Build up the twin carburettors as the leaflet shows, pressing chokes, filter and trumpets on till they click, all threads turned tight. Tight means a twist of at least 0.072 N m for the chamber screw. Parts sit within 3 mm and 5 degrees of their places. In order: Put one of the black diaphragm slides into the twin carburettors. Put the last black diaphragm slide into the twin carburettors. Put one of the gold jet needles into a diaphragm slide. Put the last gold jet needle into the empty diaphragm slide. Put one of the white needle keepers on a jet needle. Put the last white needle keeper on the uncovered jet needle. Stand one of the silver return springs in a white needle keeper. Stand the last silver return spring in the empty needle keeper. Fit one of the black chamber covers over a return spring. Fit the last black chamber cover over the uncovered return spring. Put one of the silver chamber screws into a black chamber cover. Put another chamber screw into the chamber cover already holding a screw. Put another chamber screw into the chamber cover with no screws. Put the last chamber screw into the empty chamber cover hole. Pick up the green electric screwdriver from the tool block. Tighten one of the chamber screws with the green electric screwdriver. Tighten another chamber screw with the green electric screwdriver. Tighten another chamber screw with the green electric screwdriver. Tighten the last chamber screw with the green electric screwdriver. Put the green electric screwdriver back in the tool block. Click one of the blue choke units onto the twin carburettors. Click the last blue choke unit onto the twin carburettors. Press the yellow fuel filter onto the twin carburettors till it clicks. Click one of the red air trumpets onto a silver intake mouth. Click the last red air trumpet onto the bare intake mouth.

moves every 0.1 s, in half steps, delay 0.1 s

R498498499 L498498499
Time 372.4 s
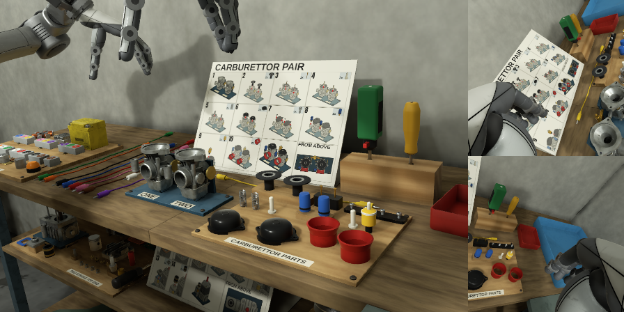C517 R483505389500600500598500520104t509490633i525612635m507613635r489613631e429494312 L433523509500600500402500480104t509510633i525388635m506387635r489387631e366500575

B500497503
B501490511
L498498499 B503480522
B506470532
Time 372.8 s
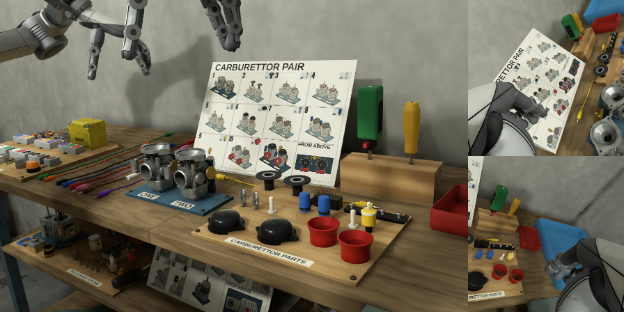C517 R485505391500600500597500523104t509490633i525612635m507613635r489613631e434494312 L431523510500600500403500477104t509510633i525388635m506387635r489387631e363500573

B507460542
B509453551
L499498496 B510446559
B512440565
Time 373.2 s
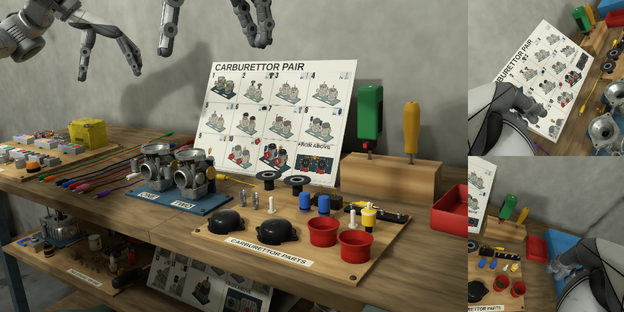C517 R497505396500600500593500537104t509490633i525612635m507613635r489613631e458494311 L426523506500600500407500463104t509510633i525388635m506387635r489387631e349500559

B513437569
B514434572
B514433573
B514433573
